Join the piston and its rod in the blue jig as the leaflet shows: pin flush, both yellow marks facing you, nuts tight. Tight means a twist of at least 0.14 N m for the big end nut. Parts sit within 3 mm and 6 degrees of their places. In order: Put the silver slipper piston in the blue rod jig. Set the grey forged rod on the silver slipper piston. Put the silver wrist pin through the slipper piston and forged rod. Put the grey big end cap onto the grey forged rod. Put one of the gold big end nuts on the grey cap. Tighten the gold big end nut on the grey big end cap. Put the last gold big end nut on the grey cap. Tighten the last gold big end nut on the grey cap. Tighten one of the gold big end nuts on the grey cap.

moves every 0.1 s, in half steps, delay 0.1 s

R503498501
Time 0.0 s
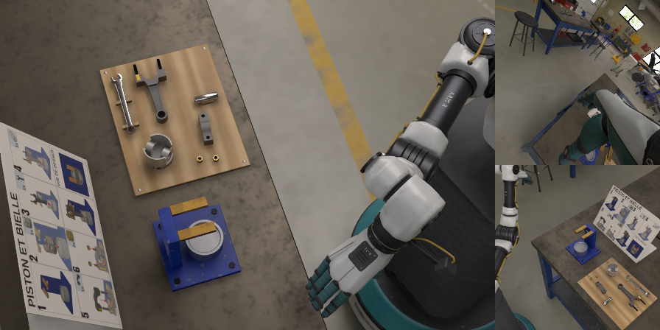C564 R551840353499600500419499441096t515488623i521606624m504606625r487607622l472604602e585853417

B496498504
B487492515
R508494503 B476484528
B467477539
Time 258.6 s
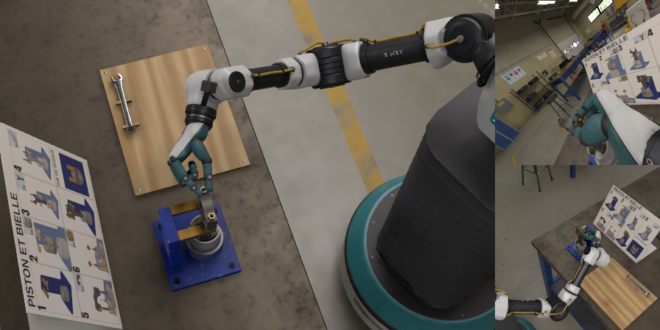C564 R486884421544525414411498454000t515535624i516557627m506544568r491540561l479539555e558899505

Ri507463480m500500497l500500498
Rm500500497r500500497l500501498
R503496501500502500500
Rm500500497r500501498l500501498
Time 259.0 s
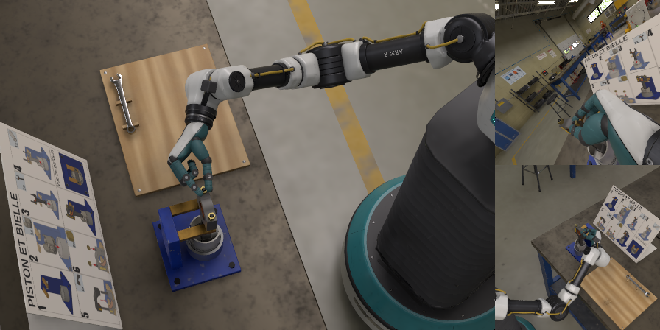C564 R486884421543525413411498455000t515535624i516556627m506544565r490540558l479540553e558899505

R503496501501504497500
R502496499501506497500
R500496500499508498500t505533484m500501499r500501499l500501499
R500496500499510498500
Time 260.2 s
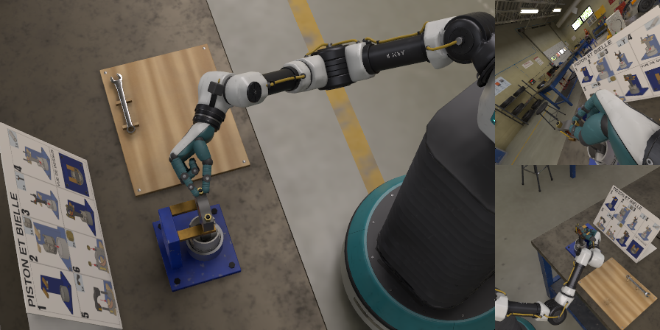C564 R484884420530524408405503470000t515535624i516556627m506545563r490542556l478542551e561904507

R500496500501510497500
hold
R500496500500504500500
hold
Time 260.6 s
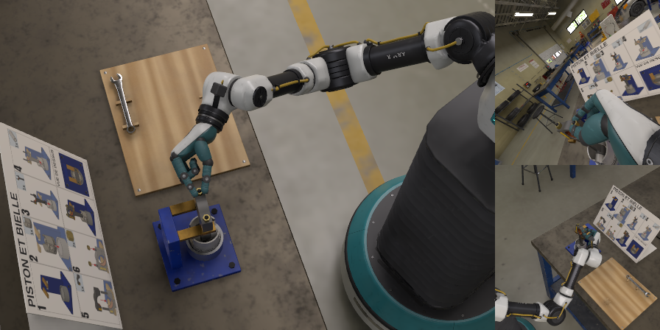C564 R484884420526524406403504475000t515535624i516556627m506545563r490542556l478542551e562905507

hold
hold
R503496501500502500500
R503496501500504500500t507533484r500501500
R503496501500508500500
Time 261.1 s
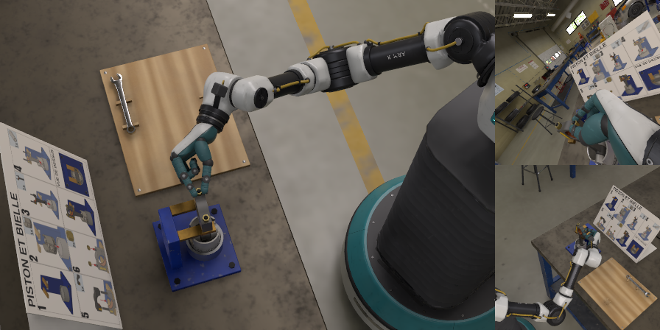C564 R484884420524524406403504476000t515536624i516556627m506545563r490542556l478542551e563905507

R503496501500508500500
R505496502500510500500
R505496502500510500500
R505496502500510500500
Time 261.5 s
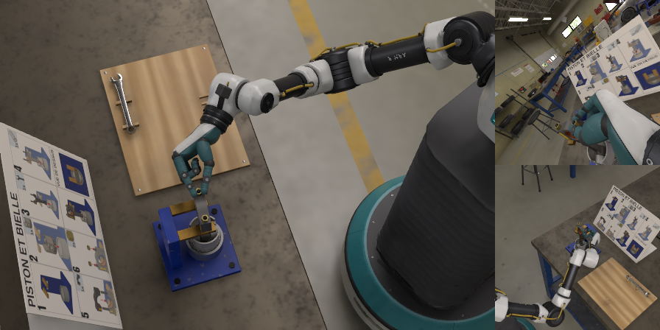C564 R484884420518524405402505482000t515536624i516557627m506545563r490543556l478542551e565908507

R505496502500508500500
R504496500501508502500
R504496500500510500500
R505496502500510500500
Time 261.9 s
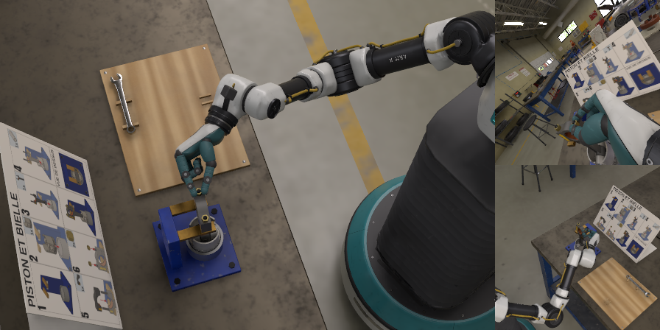C564 R484884420512524404401505488000t515536624i516557627m506545563r490543556l478542551e566910506

R505496502500510500500
R504496500500510500500
R504496500500510500500
R504496500500508500500
